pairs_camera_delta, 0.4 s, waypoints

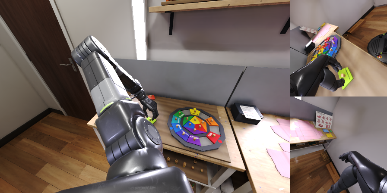R 367 253 -324, 5 81 59, 98 -15 12, 96, tips 15 -12 123, 21 106 124, 4 106 125, -13 107 122, -28 104 102. L 32 132 706, 5 81 59, -89 -23 40, 27, tips 15 -26 124, 24 -68 126, 7 -68 126, -10 -40 66, -21 -39 60. Base. Head 79 36. Camera 583, -5 -81 -59

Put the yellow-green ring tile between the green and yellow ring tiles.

R: position x=+0 y=+0 z=+0 rotation rx=+0.0 ry=-0.1 rz=+0.2 | L: position x=+0 y=+7 z=+5 rotation rx=+0.0 ry=+0.9 rz=+1.0 grip=-7 thumb thumb_x=+0 thumb_y=-4 thumb_z=+0 index index_x=+0 index_y=+6 index_z=+0 middle middle_x=+0 middle_y=+5 middle_z=+0 ring ring_x=+0 ring_y=+0 ring_z=+0 little little_x=+0 little_y=+0 little_z=-1 | base forward=+0 left=+0 turn_left=+0.0
